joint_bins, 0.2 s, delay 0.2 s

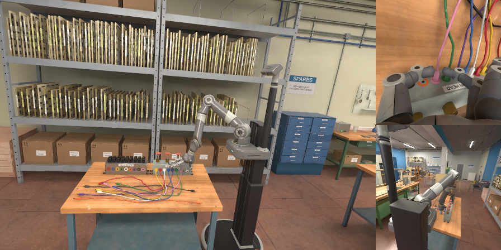R joints 41 53 29 129 44 -26 -62, 534 -85 75, 37 0 -93, 92 8 37, 15, tips 0 -20 158, 30 123 159, 0 18 160, -30 124 157. Torso joints 978. Base. Camera 832 1587 925, -18 -95 -24, -98 16 8

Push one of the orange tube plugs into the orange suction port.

109 125 130 130 161 117 147 27 128 128 128 128 128 128 128 128 128 128 128 128 129 128 128 128
